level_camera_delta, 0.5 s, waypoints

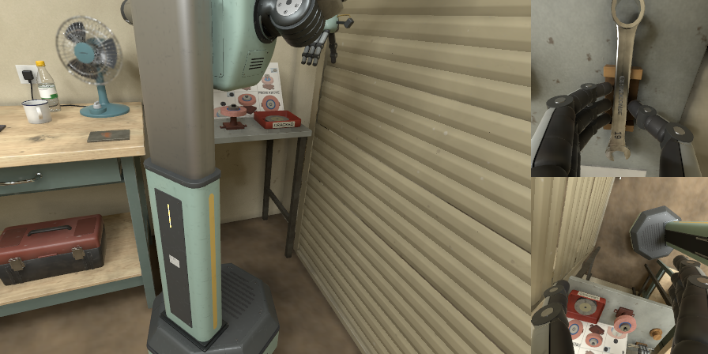R 202 110 1103, -1 100 -1, -69 -1 -73, 126, tips 0 -75 145, 23 74 147, 0 74 147, -23 74 147. L -451 451 1583, 1 100 -5, -33 5 94, 20, tips 0 20 145, 23 -18 146, 0 -18 147, -23 -18 147. Base. Camera 1326, 3 46 89, 100 -6 0

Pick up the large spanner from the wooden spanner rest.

R500500500500500500500r500500500 L499496500500500500503t500501500i500499500m500498500r500498500 B500500500
